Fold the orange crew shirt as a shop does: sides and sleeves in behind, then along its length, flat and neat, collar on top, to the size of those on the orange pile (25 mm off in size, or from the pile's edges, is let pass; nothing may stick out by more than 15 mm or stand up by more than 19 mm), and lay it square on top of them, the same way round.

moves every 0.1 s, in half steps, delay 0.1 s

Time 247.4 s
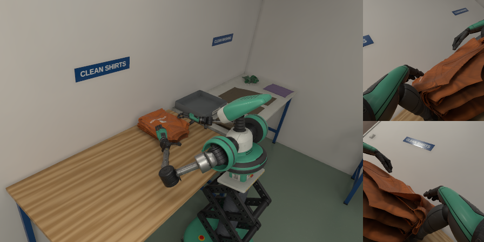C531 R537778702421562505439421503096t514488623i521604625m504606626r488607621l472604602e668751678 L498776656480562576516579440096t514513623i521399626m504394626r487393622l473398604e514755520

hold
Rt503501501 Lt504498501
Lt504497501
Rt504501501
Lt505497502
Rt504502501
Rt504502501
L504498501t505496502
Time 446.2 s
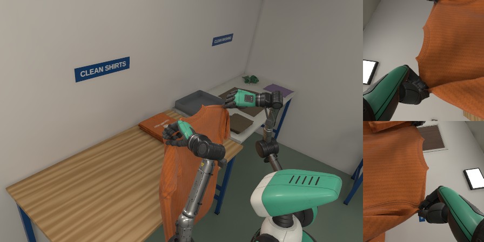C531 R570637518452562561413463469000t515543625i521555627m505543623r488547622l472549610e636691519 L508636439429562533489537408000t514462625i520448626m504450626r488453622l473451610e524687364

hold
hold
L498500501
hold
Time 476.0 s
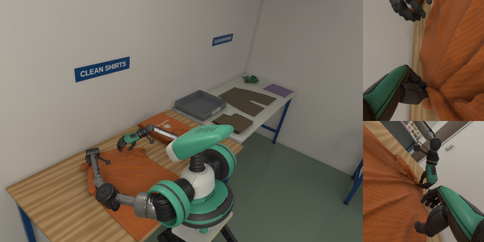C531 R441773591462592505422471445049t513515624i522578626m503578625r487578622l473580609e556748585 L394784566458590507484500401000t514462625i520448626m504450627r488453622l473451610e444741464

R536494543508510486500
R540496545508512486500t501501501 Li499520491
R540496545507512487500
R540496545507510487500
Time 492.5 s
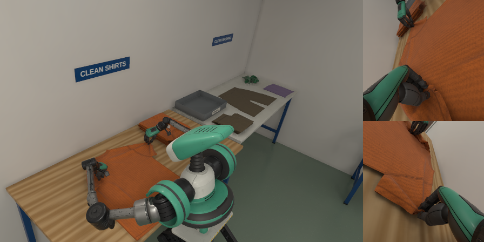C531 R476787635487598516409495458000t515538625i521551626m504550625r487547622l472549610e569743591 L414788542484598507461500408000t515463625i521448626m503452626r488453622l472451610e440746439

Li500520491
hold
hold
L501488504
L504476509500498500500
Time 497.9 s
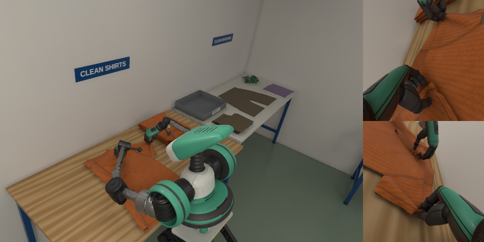C531 R476787635487598516409495458000t515538625i521551626m504550625r487547622l472549610e570743591 L437785585480598497513500401040t515482624i521426626m504428626r487423623l472423610e452743476

L499458496500498500500i500498500
L495452486501496498500l500499500
L494446482501496496500e483476487
L493448480501494496500
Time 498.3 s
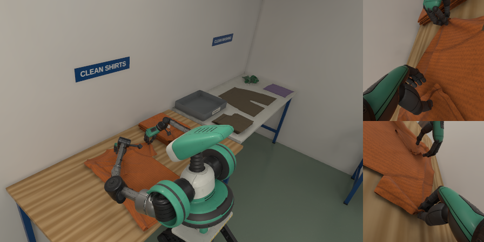C531 R476787635487598516409495458000t515538625i521551626m504550625r487547622l472549610e570743591 L436778584480598497515500401047t515484624i521422625m504422626r487422621l473420609e450740476

L491446477501494496500
L491452471499494496500
L488450466499492496500
L486450459500490494500
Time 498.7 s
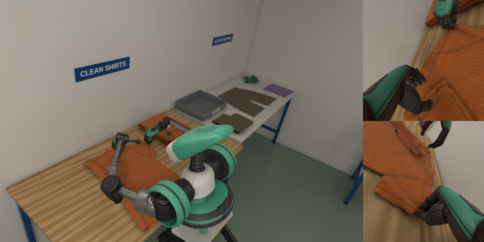C531 R476787635487598516409495458000t515538625i521551626m504550625r487547622l472549610e570743591 L435768579483598497518500402047t515484624i521422625m504422626r487422621l473420609e447737472

L483448452502490494500
L483448446502490494500
L483446440502490494500
L480446433500488492500
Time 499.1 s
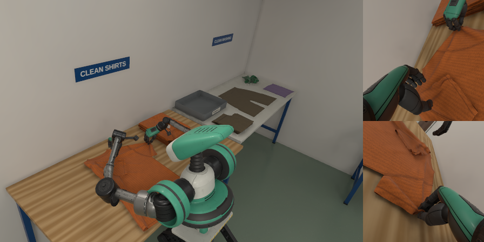C531 R476787635487598516409495458000t515538625i521551626m504550625r487547622l472549610e570743591 L432758569487599497525501403047t515484624i521422625m504422626r487422621l473420609e443734465

L478448426500488492500
L477450422500488494500e479484439
L476456417502488494500e481484431
L476462415502486494500
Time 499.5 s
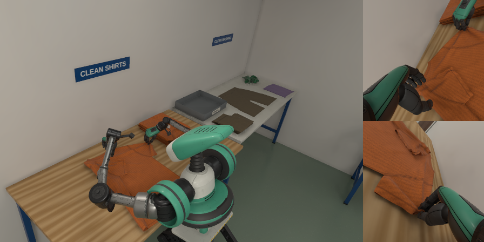C531 R476787635487598516409495458000t515538625i521551626m504550625r487547622l472549610e570743591 L427747555491600497533501406047t515484624i521422625m504422626r487422621l473420609e439732454

L476468415500486494500
L478474418500488494500
L479480422502490494500
L480484425502490494500
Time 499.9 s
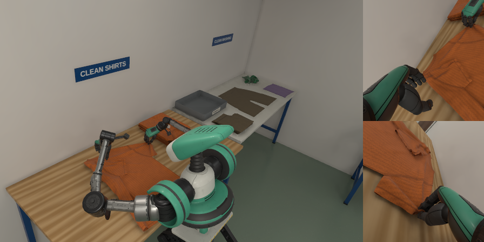C531 R476787635487598516409495458000t515538625i521551626m504550625r487547622l472549610e569743591 L423740538495600498542500409047t515484624i521422625m504422626r487422621l473420609e436730440

L481488429502490494500
L482490433501490496500
L483496438501492496500
L485496445499494496500
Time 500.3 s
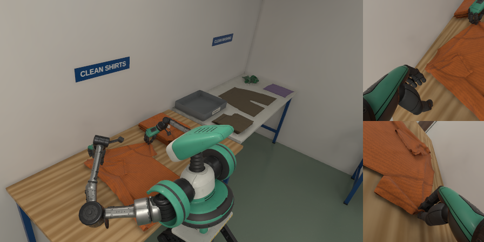C531 R476787635487598516409495458000t515538625i521551626m504550625r487547622l472549610e570743591 L419738524498600500548501412047t515484624i521422625m504422626r487422621l473420609e437731427

L489498464499496498500
hold
L501500498
hold
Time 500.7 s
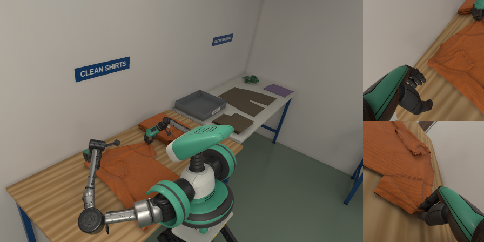C531 R476787635487598516409495458000t515538625i521551626m504550625r487547622l472549610e570743591 L417738516500600500551500414047t515484624i521422625m504422626r487422621l473420609e438730420

hold
R496484493
R491472487
R488464484500498500500
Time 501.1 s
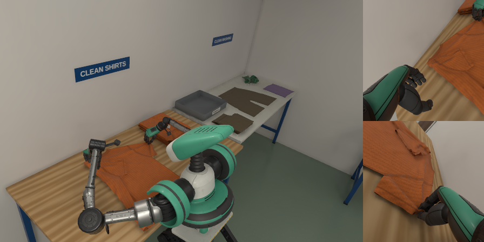C531 R476786635487598516409495458000t515538625i521551626m504550625r487547622l472549610e570743591 L417738516500600500551500414047t515484624i521422625m504422626r487422621l473420609e438730420

R486464482
R485464479500496500500
R483466479
R481466477500496500500
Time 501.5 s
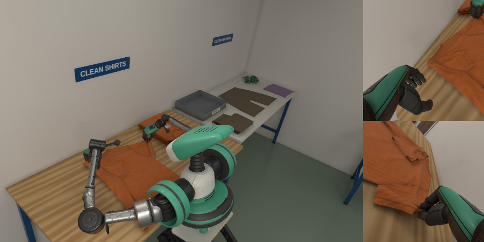C531 R473779632486598516410495457000t515538625i521551626m504550625r487547622l472549610e569741591 L417738516500600500551500414047t515484624i521422625m504422626r487422621l473420609e438730420

R480468474500496500500
R477466469500494500500
R474466466499494502500
R470464463499494502500
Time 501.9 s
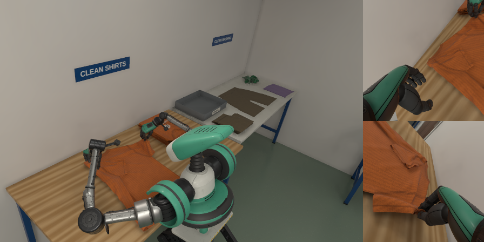C531 R469773627486598516411495454000t515538625i521551626m504550625r487547622l472549610e567739592 L417738516500600500551500414047t515484624i521422625m504422626r487422621l473420609e438730420

R467464460499494502500
R464466456499492502500e482486499
R461472451499492504500
R461478451501492504500
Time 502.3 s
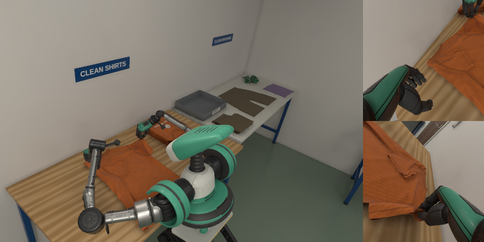C531 R462766618484598515414493450000t515538625i521551626m504550625r487547622l472549610e563737591 L417738516500600500551500414047t515484624i521422625m504422626r487422621l473420609e438730420

R459484450499492504500
R458492448499492504500
R456498447499492504500
R454504445501492504500 L500500500
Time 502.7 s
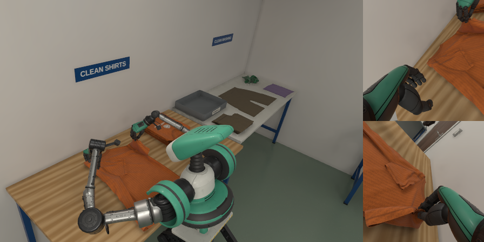C531 R454762608480597514417491445000t515538625i521551626m504550625r487547622l472549610e558737590 L417738516500600500551500414047t515484624i521422625m504422626r487422621l473420609e438730420

R453504442500492506500
R453506442500492506500
R454506445499492504500
R458508448499492504500
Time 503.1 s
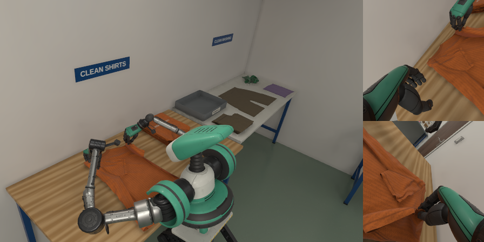C531 R444763597476596513420488441000t515538625i521552626m504550625r487547622l472549610e552739587 L417738516500600500551500414047t515484624i521422625m504422626r487422621l473420609e438730420

R459506450501494504500e471500484
R462510455501494504500e473500485
R464510457501494504500e473502485
R467518460499494504500e475508485
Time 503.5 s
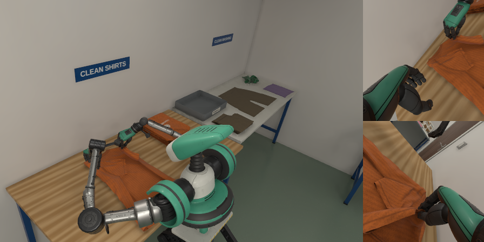C531 R436765586473596512424486437000t515538625i521552626m504550625r487547622l472549610e545739584 L417738516500600500551500414047t515484624i521422625m504422626r487422621l473420609e438730420

R468520463499494504500
R471524468499496504500
R475528469501496502500
R476528471501496502500
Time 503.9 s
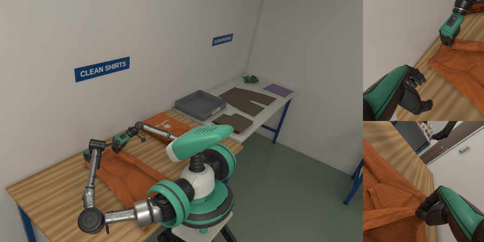C531 R429769579471595510427484434000t515538625i521552626m504550625r487547622l472549610e540741581 L417738516500600500551500414047t515484624i521422625m504422626r487422621l473420609e438730420

R478528474501496502500
R477528476
R479528476499498504500
R481528477
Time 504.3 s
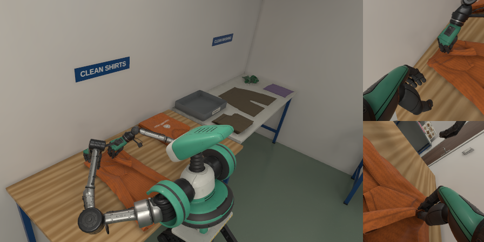C531 R425775573469595510428484432000t515538625i521552626m504550625r487547622l472549610e537743577 L417738516500600500551500414047t515484624i521422625m504422626r487422621l473420609e438730420

R484526481499498502500
R489516487
R495504495502498501500
hold
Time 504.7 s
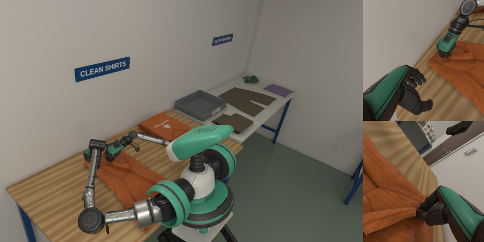C531 R421780569468594509430483431000t515538625i521552626m504550625r487547622l472549610e534745574 L417738516500600500551500414047t515484624i521422625m504422626r487422621l473420609e438730420

R502498501
hold
hold
hold
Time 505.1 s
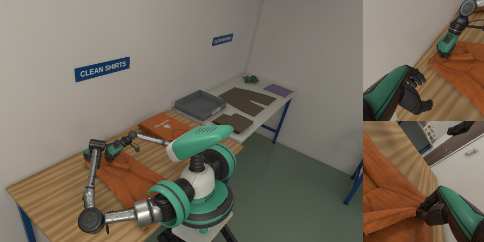C531 R421780569468594510430483431000t515538625i521552626m504550625r487547622l472549610e534745574 L417738516500600500551500414047t515484624i521422625m504422626r487422621l473420609e438730420

R499502498503500497500
R495504497506502491500
R493508494511502488500
R494510492514502485500
R492512490517502484500
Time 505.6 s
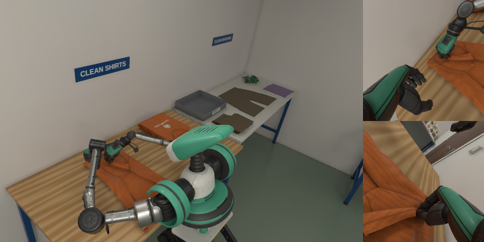C531 R421781569472595514429489431000t515538625i521552626m504550625r487547622l472549610e532743573 L417738516500600500551500414047t515484624i521422625m504422626r487422621l473420609e438730420

R490512489517502482500
R492512490517502482500
R492510492515502483500
R493508494514502485500
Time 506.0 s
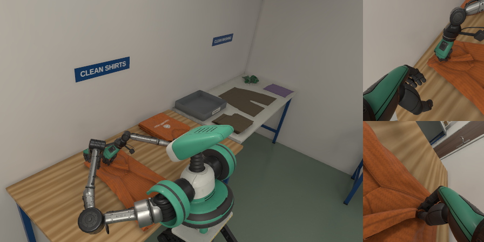C531 R419784568484596525427506431000t515538625i521552626m504550625r487547622l472549610e525739568 L417738516500600500551500414047t515484624i521422625m504422626r487422621l473420609e438730420

R495508495511502488500
R497504495
R499500498502500499500
R500498500
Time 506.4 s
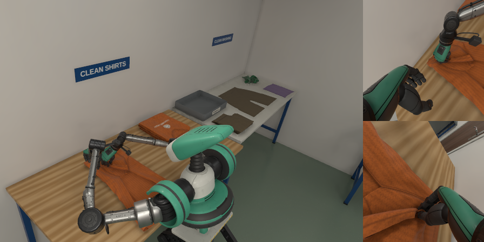C531 R419786567492594532427517433000t515539625i521552626m504550625r487547622l472549610e521736564 L417738516500600500551500414047t515484624i521422625m504422626r487422621l473420609e438730420

hold
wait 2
R499498498
R497498495t503527488i498486494m500497498r500504500l499504501
R495498495t501504496i500504499m499511500r499516501l498514502
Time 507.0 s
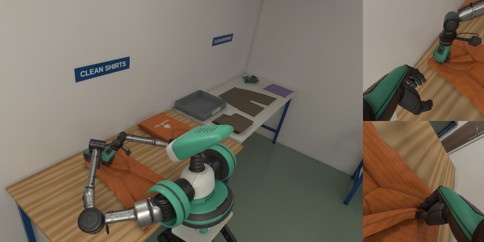C531 R419785567492594533428517433000t515539625i521552626m504550625r487547622l472549610e521736563 L417738516500600500551500414047t515484624i521422625m504422626r487422621l473420609e438730420

R495498495t501483499i500519500m500520500r499526501l500526500
R496496493t501475500i500522500m500524501r500525500
R495494488t500476501i500517499m500516500r501515499l502515498
R492490483498500501500t500489500i500510499m500509500r501507499l501508499
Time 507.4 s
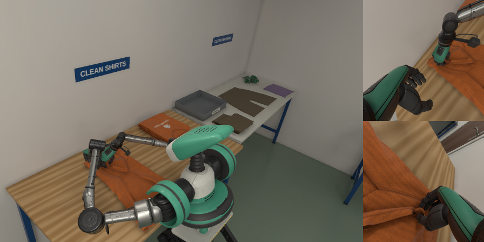C531 R418785566492594533428517433027t515526624i521568626m504569625r487572623l471572610e520735562 L417738516500600500551500414047t515484624i521422625m504422626r487422621l473420609e438730420

R489486479495500505500
R486482474492502508500
R486478474491504510500
R492468483489506510500t500501500
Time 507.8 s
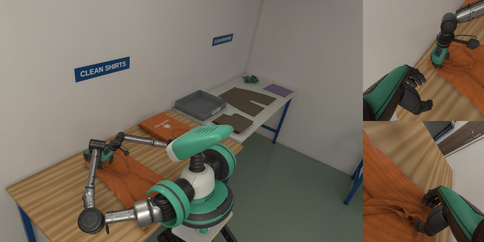C531 R415783561489595530427513433047t515515624i521577625m504578625r488578622l472580609e519735561 L417738516500600500551500414047t515484624i521422625m504422626r487422621l473420609e438730420

R498458493490508508500e513492520
R503454497490510508500e514488524
R505456497490510506500
R507458498491510504500
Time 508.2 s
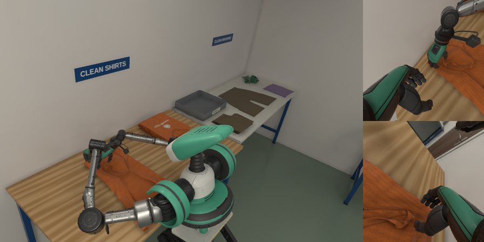C531 R414775559485596524423504437047t515516624i521578625m504578625r488578622l472580609e521734565 L417738516500600500551500414047t515484624i521422625m504422626r487422621l473420609e438730420

R509460498494512500500
R514460502496516499500
R521460506497516497500
R531460514495518497500
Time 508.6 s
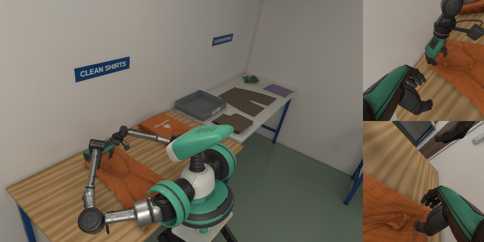C531 R416767558486597520417500444047t515516624i521578625m504578625r488578622l472580609e524732568 L417738516500600500551500414047t515484624i521422625m504422626r487422621l473420609e438730420

R540458521495520497500
R553458528495522497500
R561458534495524497500
R568460540495526497500
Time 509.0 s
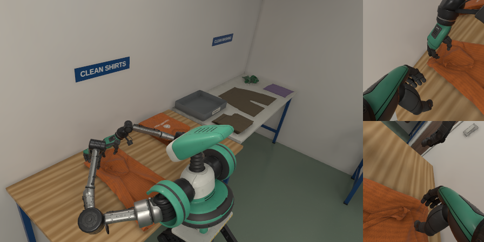C531 R424759562490598519410500456047t515516624i521578625m504578625r488578622l472580609e530731575 L417738516500600500551500414047t515484624i521422625m504422626r487422621l473420609e438730420

R573460544495528497500
R575464544493528496500e563488543
R575466544493528496500
R572468541493528496500
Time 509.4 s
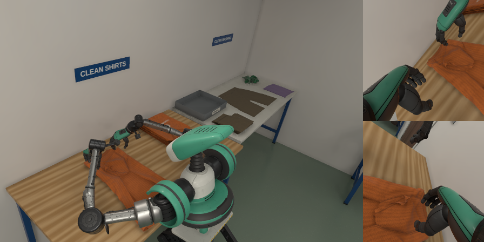C531 R438751571495599516404499474047t515516624i521578625m504578625r488578622l472580609e542729584 L417738516500600500551500414047t515484624i521422625m504422626r487422621l473420609e438730420

R567470536492528498500
R564474533492526498500
R562476531492526498500
R558476530492524498500
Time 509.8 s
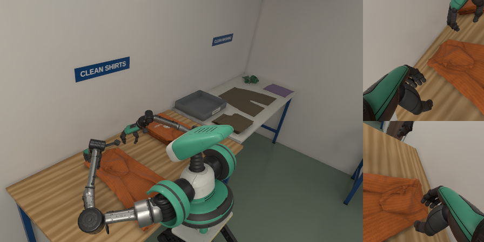C531 R452745578498599512400499493047t515516624i521578625m504578625r488578622l472580609e553728590 L417738516500600500551500414047t515484624i521422625m504422626r487422621l473420609e438730420

R557478527492524498500
R553482526492522500500
R550484523494522500500
R546486522494520500500
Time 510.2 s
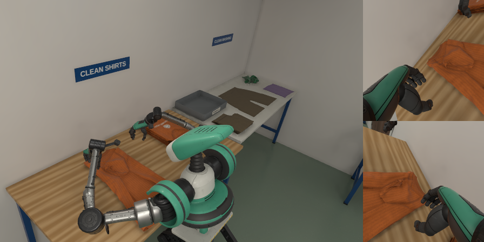C531 R463741584500600507401499510047t515516624i521578625m504578625r488578622l472580609e563728593 L417738516500600500551500414047t515484624i521422625m504422626r487422621l473420609e438730420

R544488522494520498500
R543490519494518498500
R539490518496516501500e538490504
R537492518496516501500
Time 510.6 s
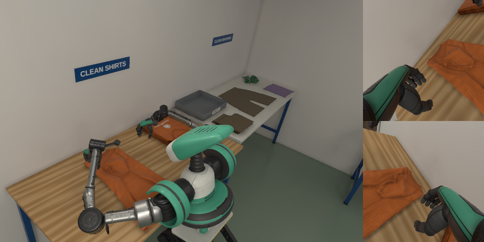C531 R472739588500600503403500524047t515516624i521578625m504578625r488578622l472580609e571727594 L417738516500600500551500414047t515484624i521422625m504422626r487422621l473420609e438730420

R535492515496514501500
R523498508
hold
hold
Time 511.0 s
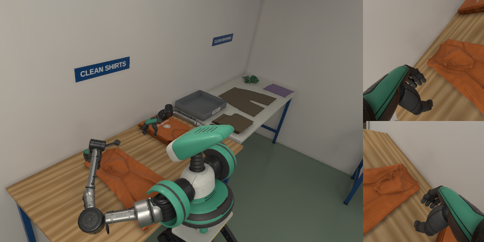C531 R479738591500600500405500533047t515516624i521578625m504578625r488578622l472580609e578726595 L417738516500600500551500414047t515484624i521422625m504422626r487422621l473420609e438730420

hold
R500498500500502500500
Rt504502501i500504500m500501500
Rt528515499i501520499m500513502r500504500l500501500
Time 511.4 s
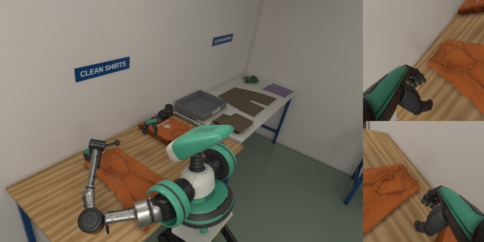C531 R479738591500600500406500533047t515516624i521578625m504578625r488578622l472580609e578726595 L417738516500600500551500414047t515484624i521422625m504422626r487422621l473420609e438730420

Rt549538487i503541491m500539500r499521500l498508498
Rt548557469i505555476m500559488r497539495l493521493
Rt520566456i504539477m500556477r496554481l490534483
Rt492553462i502521483m501534478r496542478l491533478
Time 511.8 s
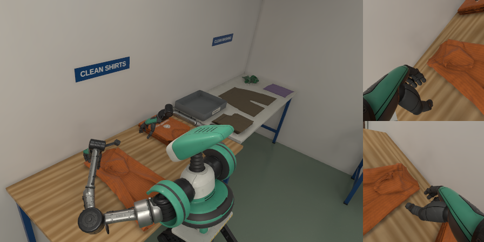C531 R479738591500600500406500533053t565550613i524620616m504618625r486601622l470590607e578726595 L417738516500600500551500414047t515484624i521422625m504422626r487422621l473420609e438730420

Rt485530478i501509491m501514487r498520486l495518486
Rt489510494m500505494r499507493l498508491
Rt493503499r500504495l499503497
R497506497500496500500t496502500
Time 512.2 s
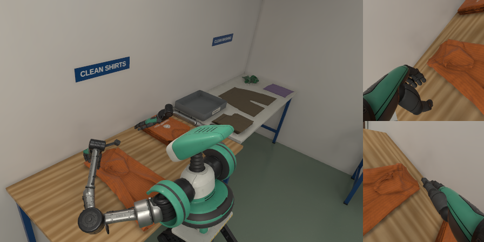C531 R479738591500600500406500533030t560602575i526643598m505652603r483641602l461621587e578726595 L417738516500600500551500414047t515484624i521422625m504422626r487422621l473420609e438730420

R489514493501492502500m500501500
R482524489503490505500r500501499
R479528486502488507500
R477532486500486506500
